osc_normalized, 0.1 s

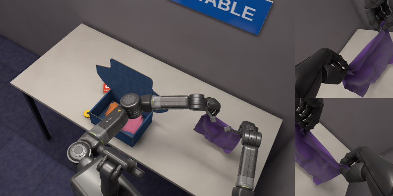R 684 -167 1058, 9 5 -99, 91 39 11, 0, tips 16 49 121, 24 58 125, 5 56 125, -12 52 122, -28 54 109. L 667 6 1058, 10 -2 -99, -98 20 -10, 0, tips 16 -50 121, 24 -57 125, 3 -55 125, -13 -51 122, -27 -53 109. Base. Camera -168 -320 2297, 43 40 -81, 72 -69 4

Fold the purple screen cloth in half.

[0.051, 0.081, -0.008, -0.005, -0.003, 0.015, 1.00, 0.000, 0.000, 0.000, 0.000, 0.000, 0.000, 0.000, 0.000, 0.000, 0.000, 0.000, 0.000, 0.000, 0.000, 0.000, 0.029, 0.083, -0.011, -0.006, 0.001, 0.025, 1.00, 0.000, 0.000, 0.000, 0.000, 0.000, 0.000, 0.000, 0.000, 0.000, 0.000, 0.000, 0.000, 0.000, 0.000, 0.000, 0.000, 0.000, 0.000]
